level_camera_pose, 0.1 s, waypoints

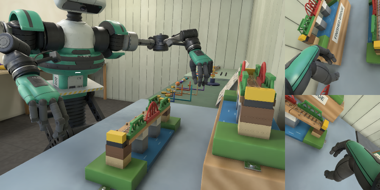R -222 207 483, 1 100 -1, 83 -1 -56, 50, tips 15 14 125, 24 80 125, 6 79 125, -10 40 66, -22 39 60. L 239 146 865, 11 99 2, -26 1 96, 30, tips 15 -24 124, 24 -68 125, 6 -69 125, -10 -40 66, -21 -39 59. Base. Camera 331, 1 23 97, 100 -2 0
R445552371501600499583499444050t500500500i500500500m500500500r500500500l500500500 L560537466511599502474501596030t500500500i500500500m500500500r500500500l500500500 B500500500

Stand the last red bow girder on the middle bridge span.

R444552370501600499583499445050i500499500 L571538472509600503458501591026t500498500i500501500m500502500r500500499l499500500
